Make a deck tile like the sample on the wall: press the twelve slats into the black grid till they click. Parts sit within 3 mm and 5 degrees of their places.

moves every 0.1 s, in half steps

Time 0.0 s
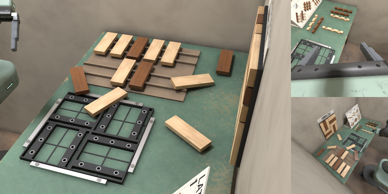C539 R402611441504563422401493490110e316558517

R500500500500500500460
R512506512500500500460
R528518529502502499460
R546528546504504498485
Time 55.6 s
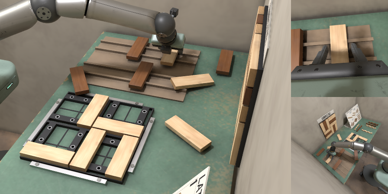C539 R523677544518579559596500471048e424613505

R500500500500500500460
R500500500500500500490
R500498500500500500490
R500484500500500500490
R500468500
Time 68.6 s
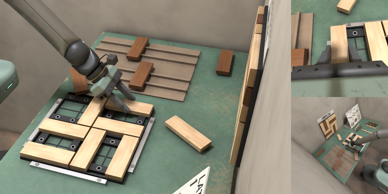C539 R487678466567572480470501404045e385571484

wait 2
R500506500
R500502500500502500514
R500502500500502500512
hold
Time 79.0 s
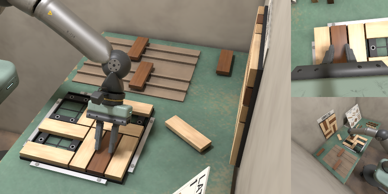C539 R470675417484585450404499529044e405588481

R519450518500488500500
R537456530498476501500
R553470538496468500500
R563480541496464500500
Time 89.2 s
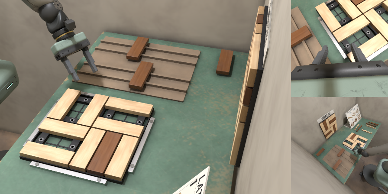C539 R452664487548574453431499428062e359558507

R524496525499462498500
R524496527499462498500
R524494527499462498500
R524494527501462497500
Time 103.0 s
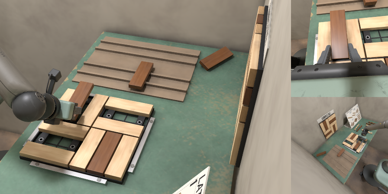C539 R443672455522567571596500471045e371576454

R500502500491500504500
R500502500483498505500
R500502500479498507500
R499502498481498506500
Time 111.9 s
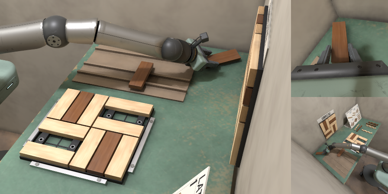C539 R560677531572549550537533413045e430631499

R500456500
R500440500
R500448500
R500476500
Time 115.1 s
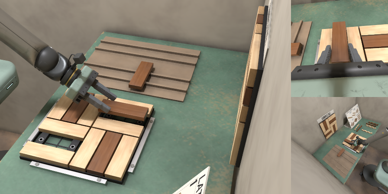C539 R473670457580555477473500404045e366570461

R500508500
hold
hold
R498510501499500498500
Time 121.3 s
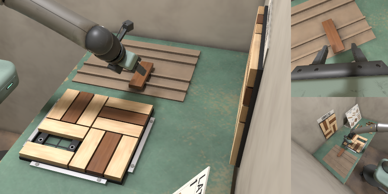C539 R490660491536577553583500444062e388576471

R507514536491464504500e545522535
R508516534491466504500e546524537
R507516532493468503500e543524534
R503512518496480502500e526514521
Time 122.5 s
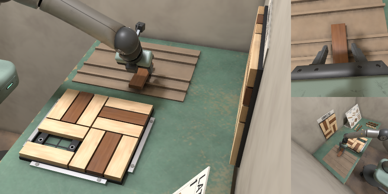C539 R494673507517581556596500471062e403586482

R505524517
R502514510
R502506504
hold
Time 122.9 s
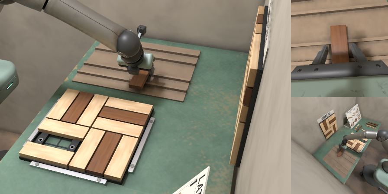C539 R495676509517581556596500471062e405587483

R500500500500500500460
R500500500500500500460
R500500500500500500460
R500500500500500500490
R500498500500500500490
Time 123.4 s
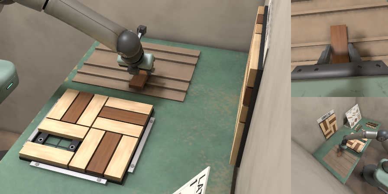C539 R495676509517581556596500471045e405587483

R500488500500500500490
R500476500
R500462500
R500458500
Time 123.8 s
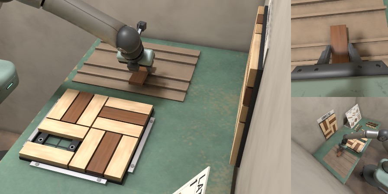C539 R495672509517581556596500471045e403585484

R500470500
hold
hold
hold
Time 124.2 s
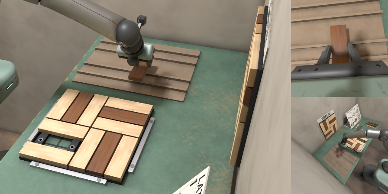C539 R495668509517581556596500471045e402584484

R482500477500514500500
R464500452500528500500
R455496436500534500500
R455498435500534500500
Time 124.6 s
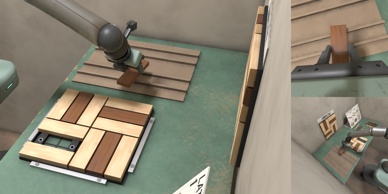C539 R488668499528581551588500452045e395577483

R452498434500536500500
R452498433500536500500
R455500436501536502500
R455500435499536503500
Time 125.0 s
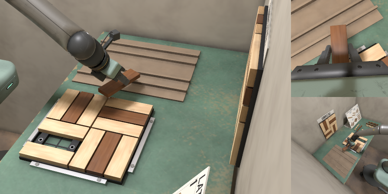C539 R477668484541581542571500430045e383570482

R452498433498536501500
R452498433500536500500
R452498433500536500500
R453500435500536500500
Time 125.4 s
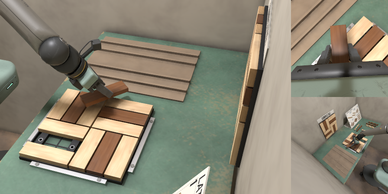C539 R467667470551581529549500413045e373564482

R452498433500536500500
R452498433500536500500
R453498435498536501500
R453500435499536503500
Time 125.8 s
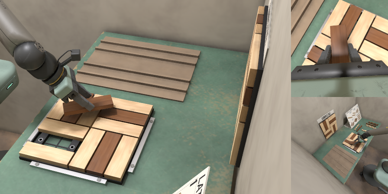C539 R456667455557581513523500403045e365561484

R453500435501536502500
R452498433500536500500
R452500433500538500500
R453500435500536500500
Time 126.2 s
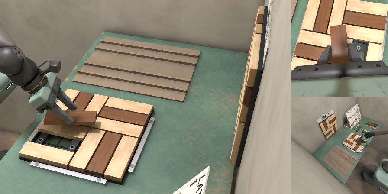C539 R445667440558581497494501400045e359559485

R453504435500536500500
R454510439498534501500
R469522459498526501500
R484530478500516500500
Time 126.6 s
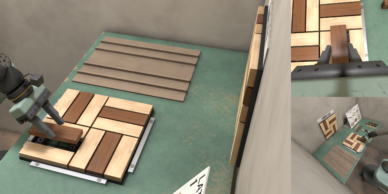C539 R437670429556581484472500404045e357559484

R495522493
hold
R500500500
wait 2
R497506499
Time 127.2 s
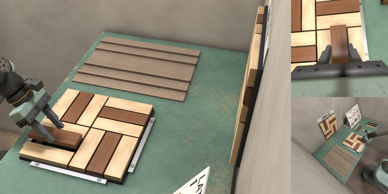C539 R437672429556581483471500404045e359560483

R497514497498502501500
R499516498
R501516502500500500500
R500514500
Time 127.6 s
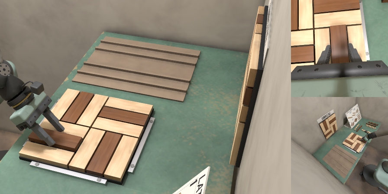C539 R437675429555581482470499404045e360560481

R500510500
Re496502491
R500502500
hold
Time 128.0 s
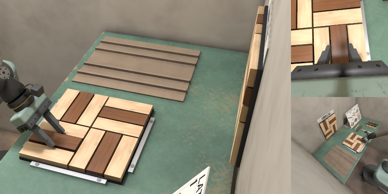C539 R437676428556581483470500404045e360561479

hold
R500500500
R500498500500500500515
R500498500500500500512
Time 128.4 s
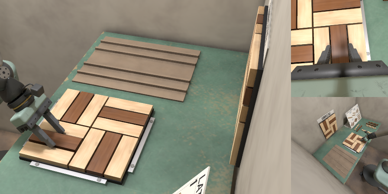C539 R437676429556581483471500404046e360561479

hold
hold
R500498500
R500492500
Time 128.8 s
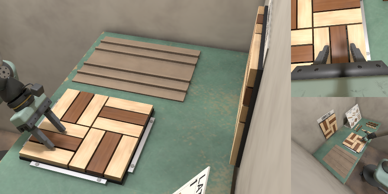C539 R437676429556581483470500404057e360561479

R500486500
hold
hold
hold
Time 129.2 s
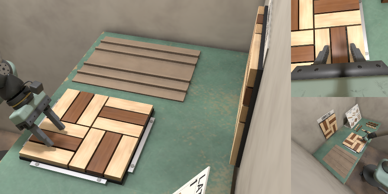C539 R437674428556581483470500404057e359560481

R500500500500500500467
hold
hold
hold
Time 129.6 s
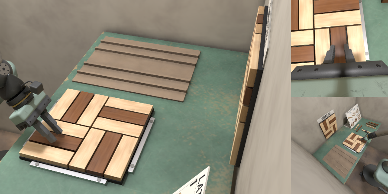C539 R436674428556581483470500404024e359560481

R500506500
R498514501
R498518501
R500516500
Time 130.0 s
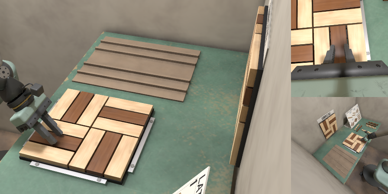C539 R436676429556581483470500404024e360561479

R500516500
hold
hold
R500502500
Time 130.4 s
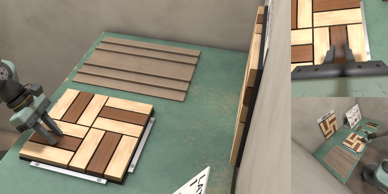C539 R436676429557581482470500404024e360561479

R500488500502500504540
R491468504501500502540
R482450508500500500540
R480436519500500500540
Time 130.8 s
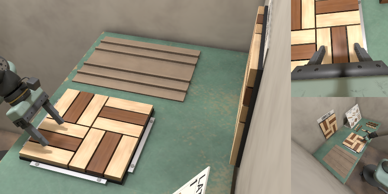C539 R434670430556581483471500404081e355559484

R486426528501500502529
R502424540
R518430547
R525438548
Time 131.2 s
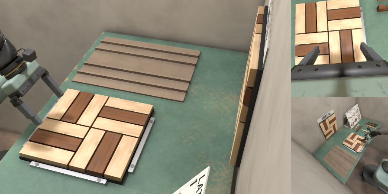C539 R435654438555582483471500404110e344556496

R525444548
R524454542
R519464533
R512480517
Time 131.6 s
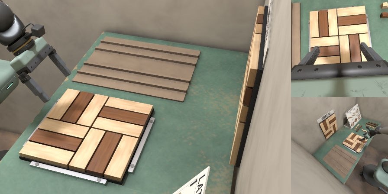C539 R439643447555582483470500404110e339555500

hold
hold
hold
hold
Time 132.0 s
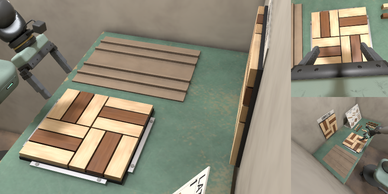C539 R440643448555582483471500404110e339555501

hold
hold
hold
hold
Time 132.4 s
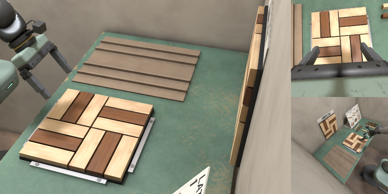C539 R440643447555582483471500404110e339555501

hold
hold
hold
hold
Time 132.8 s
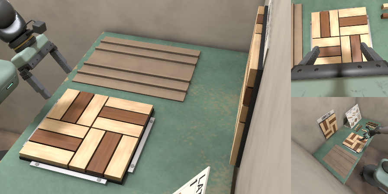C539 R440643447555582483471500404110e339555501

done
